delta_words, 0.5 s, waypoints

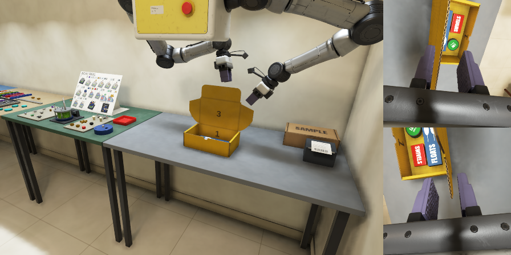R 287 257 1016, -54 79 29, 47 -1 88, 30. L 172 171 1079, 15 95 -27, -46 -17 -87, 34. Base. Camera 503, 1 37 93, 100 -2 0

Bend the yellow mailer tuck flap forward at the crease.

R left 33 down 48 away 19 tipnear 1 L left 1 down 39 near 2 tipaway 0 B500500500
